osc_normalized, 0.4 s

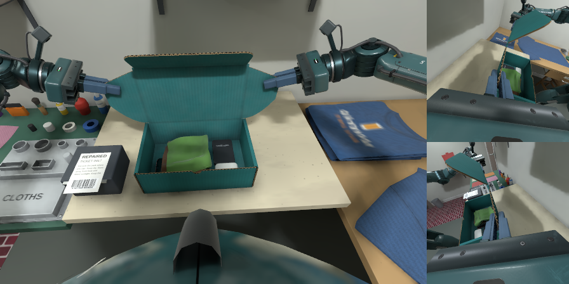R 552 -165 216, 15 93 -34, 99 -16 0, 6. L 546 207 216, 17 -92 -35, -98 -19 1, 6. Base. Head -3 48. Camera 108 -4 496, 67 -4 -74, -5 -100 0

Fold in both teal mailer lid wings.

[0.000, 0.000, 0.000, 0.001, 0.001, 0.007, 0.88, 0.002, -0.002, 0.001, 0.000, -0.002, -0.005, 0.86, 0.000, 0.000, 0.000, 0.000, 0.000]
